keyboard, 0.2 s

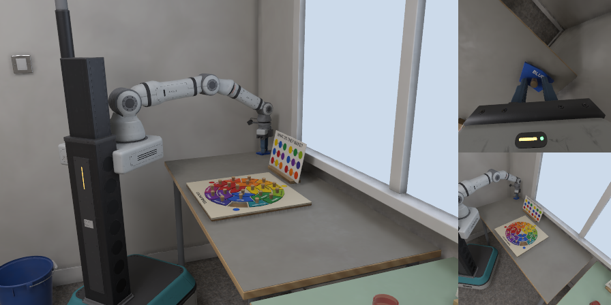R 178 552 2076, 0 100 -1, 44 1 90, 30. Base. Camera 575, -1 26 97, 100 2 0

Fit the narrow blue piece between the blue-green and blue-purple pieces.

> x28
